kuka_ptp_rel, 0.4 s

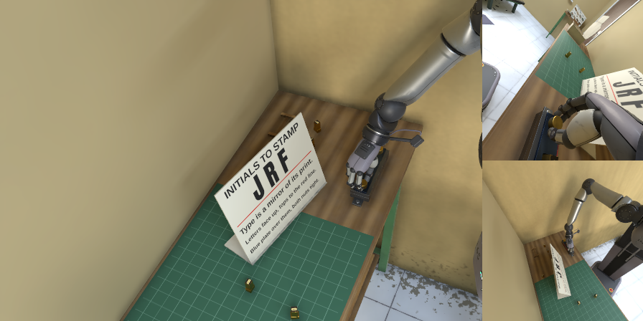R joints 7 108 119 110 -11 -25 -113, 296 -358 47, 0 0 -100, 63 78 0, 18, tips 13 23 104, 20 54 105, 5 54 105, -8 34 55. Torso joints 829. Base. Camera 325 428 1023, 22 -64 -74, -98 -18 -13

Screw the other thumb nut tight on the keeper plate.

PTP_REL {A1 19.08, A2 1.91, A3 -19.71, A4 10.29, A5 17.21, A6 21.59, A7 -0.08}
GRIP(0.1)
SET_thumb({thumb_x 1.1, thumb_y 14.1, thumb_z -5.4})
SET_index({index_x -1.1, index_y -7.2, index_z -2.3})
SET_middle({middle_x -0.5, middle_y -6.8, middle_z -3.4})
SET_ring({ring_x 0.0, ring_y 0.0, ring_z -2.1})
